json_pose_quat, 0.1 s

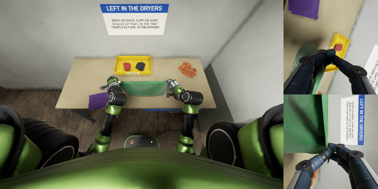R 505 -196 1173, 91 33 -27, 25 9 96, 0, tips 0 -3 145, 12 2 147, -12 3 147. L 506 194 1173, 61 22 -76, 72 26 64, 0, tips 0 4 145, 12 1 146, -12 -4 148. Base. Head 0 63. Camera 95 0 1784, 45 0 -89, 0 -100 0
{"right": {"position": [0.505, -0.196, 1.173], "rotation": [0.348, 0.454, 0.653, 0.496], "gripper": 0.000, "thumb": [0.000, -0.003, 0.145], "index": [0.012, 0.002, 0.147], "middle": [-0.012, 0.003, 0.147]}, "left": {"position": [0.506, 0.194, 1.173], "rotation": [0.199, 0.540, 0.768, 0.280], "gripper": 0.000, "thumb": [0.000, 0.004, 0.145], "index": [0.012, 0.001, 0.146], "middle": [-0.012, -0.004, 0.148]}, "base": [0.000, 0.000, 0.000], "head": [0.000, 1.100]}

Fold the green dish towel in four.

{"right": {"position": [0.473, -0.195, 1.152], "rotation": [0.347, 0.456, 0.653, 0.496], "thumb": [0.000, 0.021, 0.131], "index": [0.012, -0.016, 0.137], "middle": [-0.012, -0.016, 0.137]}, "left": {"position": [0.473, 0.194, 1.153], "rotation": [0.198, 0.540, 0.769, 0.280], "thumb": [0.000, -0.019, 0.132], "index": [0.012, 0.017, 0.137], "middle": [-0.012, 0.018, 0.136]}, "head": [0.001, 1.099]}
